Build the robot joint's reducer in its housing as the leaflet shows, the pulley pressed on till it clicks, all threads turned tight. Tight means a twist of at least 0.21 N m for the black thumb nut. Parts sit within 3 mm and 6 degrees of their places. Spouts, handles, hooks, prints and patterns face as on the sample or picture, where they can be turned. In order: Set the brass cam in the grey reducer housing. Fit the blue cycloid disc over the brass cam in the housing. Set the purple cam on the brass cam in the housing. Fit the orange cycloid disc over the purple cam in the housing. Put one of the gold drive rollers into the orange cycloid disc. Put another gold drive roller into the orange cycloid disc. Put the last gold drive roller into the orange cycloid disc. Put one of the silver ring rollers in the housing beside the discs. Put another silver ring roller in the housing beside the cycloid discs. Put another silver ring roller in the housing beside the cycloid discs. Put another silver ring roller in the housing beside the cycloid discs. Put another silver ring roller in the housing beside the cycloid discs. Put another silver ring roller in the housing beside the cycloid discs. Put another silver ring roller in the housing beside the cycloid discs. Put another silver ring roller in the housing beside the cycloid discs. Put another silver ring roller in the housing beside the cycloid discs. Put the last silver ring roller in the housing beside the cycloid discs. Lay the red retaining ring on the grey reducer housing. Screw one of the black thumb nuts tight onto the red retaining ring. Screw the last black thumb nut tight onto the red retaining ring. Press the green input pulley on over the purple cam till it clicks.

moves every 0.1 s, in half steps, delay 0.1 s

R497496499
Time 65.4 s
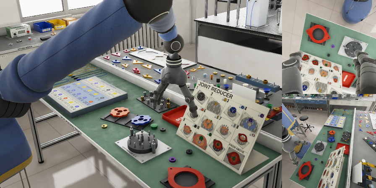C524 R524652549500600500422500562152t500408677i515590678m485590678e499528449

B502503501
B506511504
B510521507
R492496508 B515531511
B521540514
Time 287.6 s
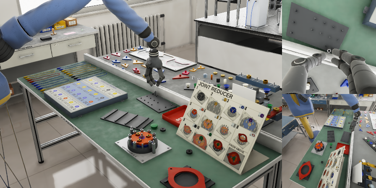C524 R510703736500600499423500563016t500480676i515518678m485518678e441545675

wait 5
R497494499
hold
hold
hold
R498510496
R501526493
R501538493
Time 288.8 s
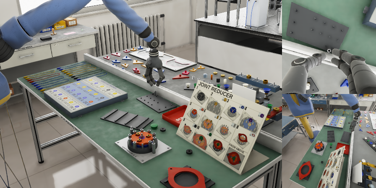C524 R511704736500600499423500563016t500480676i515518678m485518678e442547675

R499540498
R497538499
R497532499t500504500i500496500m500496500
R497520497
R497506497t500504500i500496500m500495500
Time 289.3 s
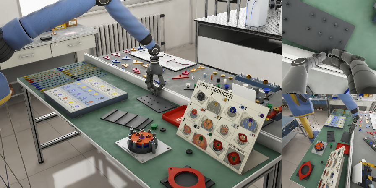C524 R511715735500600499423500563012t500482676i515516678m485516678e444554677

Rt500501500i500499500m500499500
Rt500503499i500498499m500498499
hold
hold
Ri500499500
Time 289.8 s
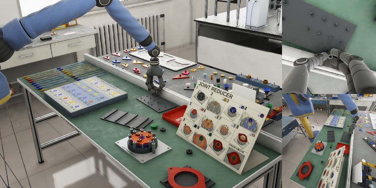C524 R511716735500600499423500563006t500485676i515513677m485513677e444554677

R497496499
hold
hold
R497484499e498504510
R497470499
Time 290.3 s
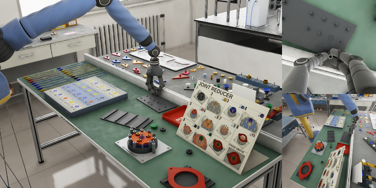C524 R511715735500600499423500563005t500486676i515513677m485513677e444553677

R497450499500502500500
R496434495500504500500
R493420479500508500500
R491418456500512500500
R490438428500512500500e498462440
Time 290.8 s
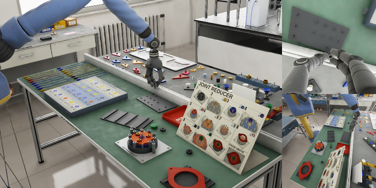C524 R510698730500600500427500568005t500486676i515513677m485513677e441541668

R487466405501512502500e502474429
R483486392499512503500
R484494389498512501500
R485496391498514501500
R482496390500514500500e502494425
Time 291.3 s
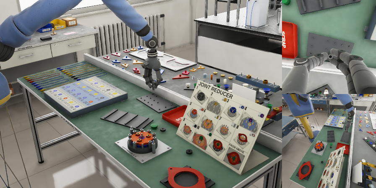C524 R507694703500600501435499576005t500486676i515513677m485513677e440533644

R481496388500512500500e496492427
R482496390498512501500e494492433
R483496392498512501500m500499500e494494437
R482496390498512501500e490492439
R481498388499512503500e487492440
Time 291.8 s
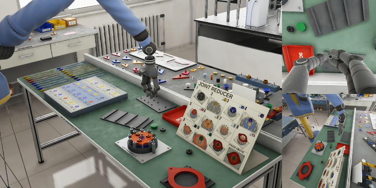C524 R503694676500600501443499582005t500486676i515513677m485513677e437529626

R481496388500514500500i500499500e487492445
R483494392500514500500e485492450
R482496390498512501500e485492452
R484496389498512501500e485494456
R484496389500512500500e485494456
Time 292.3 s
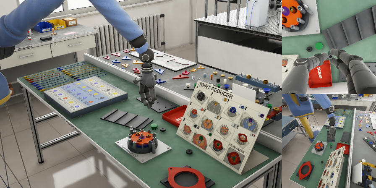C524 R498694642499600502455498589005t500486676i515513678m485513678e430522607

R482496390500512500500e484496459
R482496390500512500500e485498461
R481496393500512500500e488500462
R482496390498514501500e488502462
R482496390498514501500i500499499e488504464
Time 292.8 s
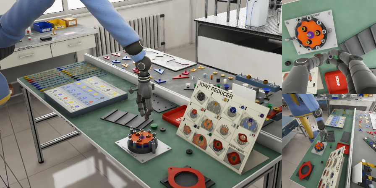C524 R493694613499600502466498594005t500486676i515513678m485513678e423519595

R483496387500512500500e488506464
R484496389500512500500e490508463
R482500394500512500500e494514466
R483512407500510500500i500499500e502522471
R486524423500508500500
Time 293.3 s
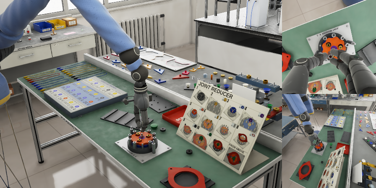C524 R489695584499600503477497597005t500486676i515512677m485513678e418519585

R492534453
R495536478
R496522495
hold
hold
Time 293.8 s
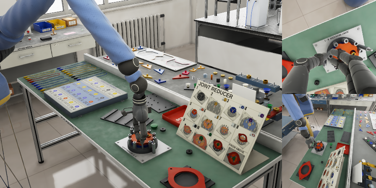C524 R488703577499600503479497598005t500486676i515512677m485513678e420524582

hold
hold
hold
R501500502
hold
R501498502
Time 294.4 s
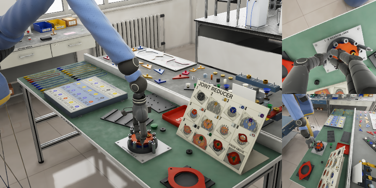C524 R489703577499600503479497598005t500486676i515512677m485513678e421524582

Rt500501500
hold
hold
hold
Rm500498500
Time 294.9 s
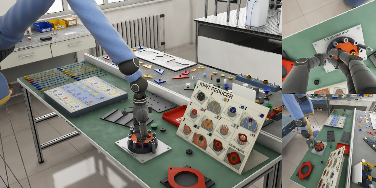C524 R489703577499600503479497598005t500486676i515512677m485513678e421524582

hold
hold
hold
Rt500502499
R496496500
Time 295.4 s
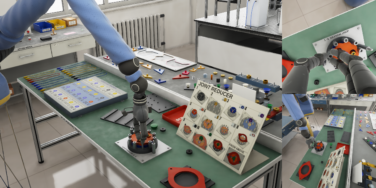C524 R489703577499600503479497598004t500486676i515512677m485513678e421524582

hold
hold
hold
R499500503497500499500
R500502504493500499500
R499506503
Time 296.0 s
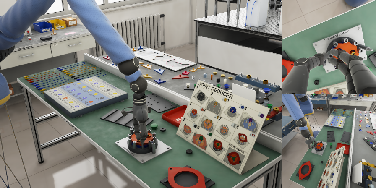C524 R489703578500600502479498598004t500486676i515512677m485513678e421524582

R498508501
R498506501
R499504498
R499504498
R498506501
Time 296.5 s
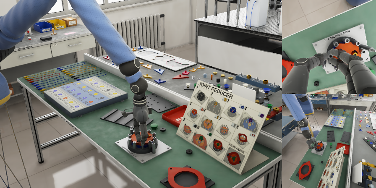C524 R489705577500600500479500598004t500486676i515512677m485513678e423526584

R496510502
R496514502
R498508501
hold
hold
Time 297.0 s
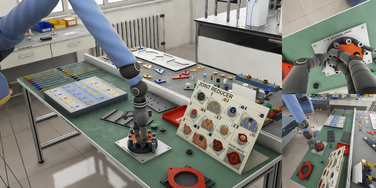C524 R489708578500600500479500598004t500486676i515512677m485512678e424528583

Rt500501500
Rm500499500
R498496501t500499500i500501500m500501500
Rt500498500i500503500m500503500
Rt500497500i500504500m500504500
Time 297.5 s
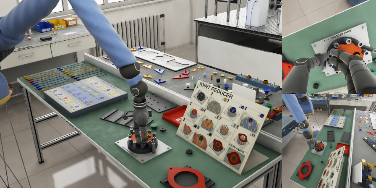C524 R489708578500600500479500598005t500485676i515513677m485513678e424528583

Rt500497500i500504500m500504500
Rm500504500
Rt500498500i500502501
hold
hold
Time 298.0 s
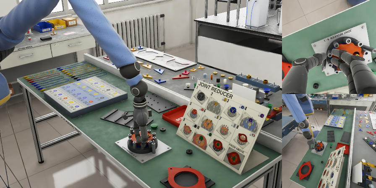C524 R489708578500600500479500598014t500481676i515517678m485518678e424527583

R497480499i500501500
R497464499
R498458501
R496466502
R498478501
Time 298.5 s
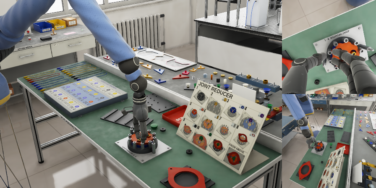C524 R489701578500600500479500598015t500481676i515518678m485518678e421522584

hold
hold
hold
Rt500499500m500501500
Rt500489504i500510503m500511503
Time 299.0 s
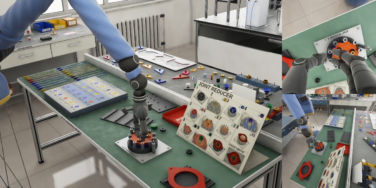C524 R489700578500600500479500598016t500480676i515518678m485518678e420522584

Rt500470508i500533507m500533507
Rt500443504i500554504m500553504
Rt500444497i500554497m500554497
Rt500458492i500541493m500541493
Rt500480494
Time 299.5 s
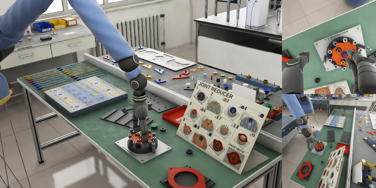C524 R489700578500600500479500598132t500421681i515575682m485575682e420522584

hold
hold
R505482491500512500500t500501500
R513468481500524500500t500505501i500497501m500496501
R526470465500530500500t500502500i500498500m500498500
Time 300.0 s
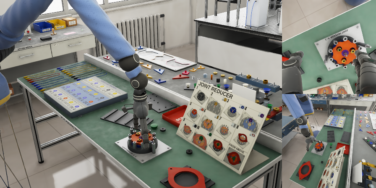C524 R490698577500600500485500599152t500409677i515590678m485590678e420522583

R538480448500534500500t500505502i500495502m500495502
R546490440499534498500t500498499i500500499m500501499
R545496439499534498500t500498499i500501499
R544496441500534500500e522546481
R546494440500534500500
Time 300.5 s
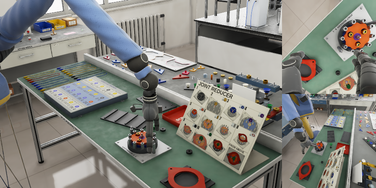C524 R503695560499600500520500598152t500410677i515588678m485588678e420528576

R546496440499534498500
R544498441499534498500
R545496439497534499500
R544496441497532499500
R544496441499532498500
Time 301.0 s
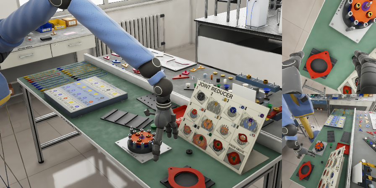C524 R515695545499600500547500588152t500410677i515588678m485588678e423537571

R545498443499534498500
R546500440497534499500
R543508444499532498500
R539524450499528498500
R532538458497522499500
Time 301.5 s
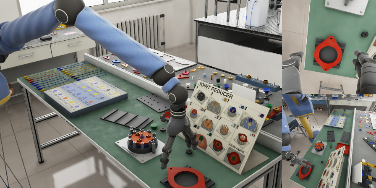C524 R527697529500600501573500569152t500410677i515588678m485588678e428551566

R521550473497512499500
R511552486
R502546495
R497534499
R496520502
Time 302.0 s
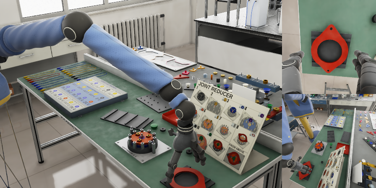C524 R532711524499600500578500563152t500410677i515588678m485588678e433569564

hold
hold
hold
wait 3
R500510500500502500500
R502524499
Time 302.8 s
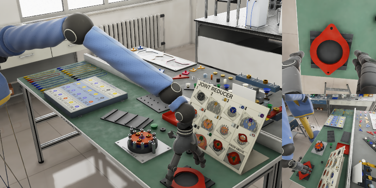C524 R532712523500600500578500563152t500410677i515588678m485588678e434570564

R501532502
R499530503t500504500i500496500m500495500
R496518502t500505500i500495500
R496504502t500505500i500495500m500495500
Rt500504500i500495500m500495500
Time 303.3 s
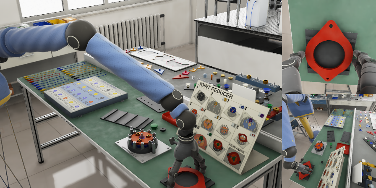C524 R533720523500600500578500563147t500414677i515584678m485584678e435576565

Ri500495500m500495500
Rt500499500i500499500m500499500
Rt500504502i500498501m500498501
Rt500509503i500495502m500495502
Rt500511503i500493502m500493502
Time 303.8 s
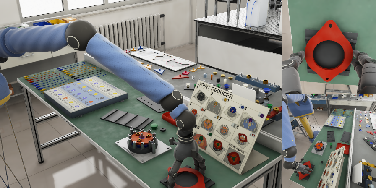C524 R533720523500600500578500563142t500416677i515581678m485581678e435576565

hold
Rt500511502i500492502m500492502
hold
Rt500510502m500491502
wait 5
R496486502
R495472502
R495448502
R492424506
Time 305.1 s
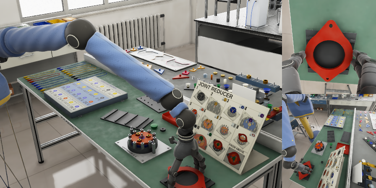C524 R533717524500600500578500563141t500417677i515581679m485580678e434571564

R487408515500502500500e493452510
R480408529e490442513
R467426549e483438512
R455450570503502501500e479442507
R446472585
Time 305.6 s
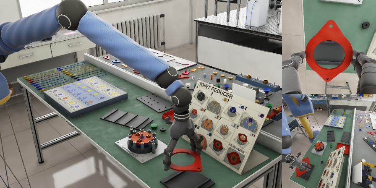C524 R527696532500600499579500562141t500417677i515581679m485580678e426549565

R444488590
R441498594
R442498591
R442498591501502502500
R440498592
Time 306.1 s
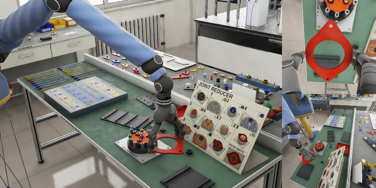C524 R512694556500600499579500561141t500417677i515581679m485580678e418536565

R441498594
R442496591
R442496591503502501500
R444500590e501496506
R450510579
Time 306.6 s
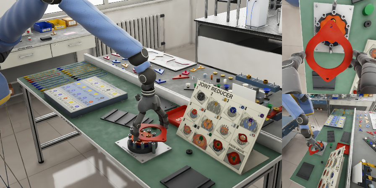C524 R496694582500600500580500560141t500417677i515581679m485580678e414529565

R457524567
R471536543
R487538519
R496524506
hold
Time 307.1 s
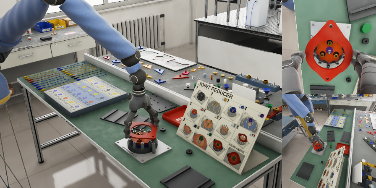C524 R488702594500600500580500560141t500417677i515581679m485580678e417533565

hold
R496494500
hold
hold
hold
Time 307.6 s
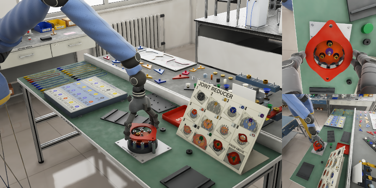C524 R488703594500600500580500560141t500417677i515581679m485580678e417534565

hold
hold
R500496500
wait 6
R497498499
R497500499498502501500
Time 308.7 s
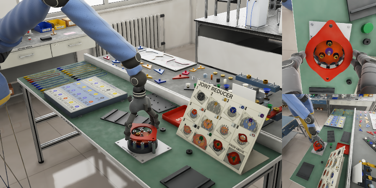C524 R488703594500600500580500560141t500417677i515581679m485580678e417534565

R498502501
R498504501
R498508501
R498510501
R498512501
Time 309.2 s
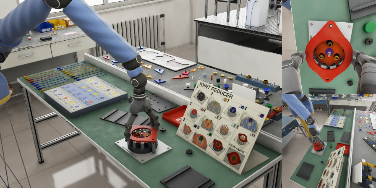C524 R488706594499600499580501559141t500417677i515581679m485580678e419536566

R498512501
hold
R497498499
hold
hold
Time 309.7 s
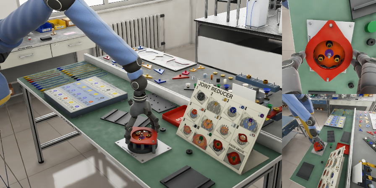C524 R488708594499600499580501559141t500417677i515581679m485580678e420537566

R498498501t500508502i500494501m500494501
R498498501t500502501i500498501m500498501
R497496499t500499500i500501500m500501500
R497494499t500498500i500502500m500502500
Rt500497500i500503500m500503500
Rt500497500i500503500m500503500
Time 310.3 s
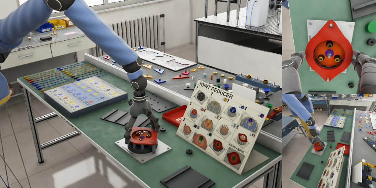C524 R488708594499600499580501559145t500415677i515583678m485582678e420537566

Rm500503500
Ri500502500
Rm500501500
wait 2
R498476501
R499456503499498498500t500504500i500496500m500496500
R505442511500490500500t500512500i500488500m500488500
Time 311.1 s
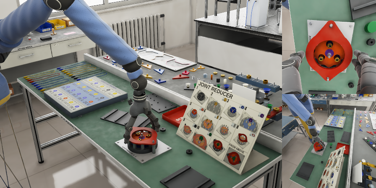C524 R489705594499600499580501559151t500412677i515586678m485586678e418534565

R514440522500480500500i500489500m500488500
R529460540500472500500t500509499i500489499m500489499
R541480558500466500500t500506500i500489500m500489500
R549494566501464502500t500505500i500489500m500488500
R551498565500464500500t500506500i500488500m500487500
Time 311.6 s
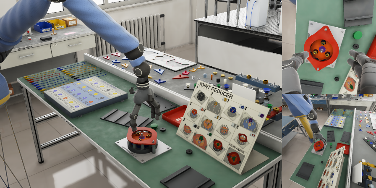C524 R496695604500600499564501577118t500427677i515568678m485567678e421532573

R549496566500466500500t500507500i500489500m500488500
R545496568502464499500t500508500i500488500m500488500e545526552
R543508564502464499500t500509500i500488500m500488498
R542526556499466498500t500509499i500488496m500488493
R533544545499476498500t500509500i500488490m500488488
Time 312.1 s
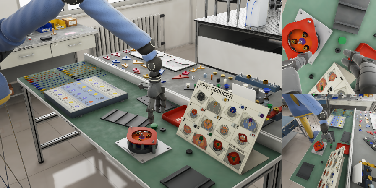C524 R510697622499600499535501594088t500439677i515550678m485548677e432538587

R523556532501488497500t500509500i500487484m500487485
R512560517501496497500t500510499i500489486m500489489
R503556507t500511492i500490492m500490494
R499548503t500512487i500492497m500498498
R500538500t500512484m500496499
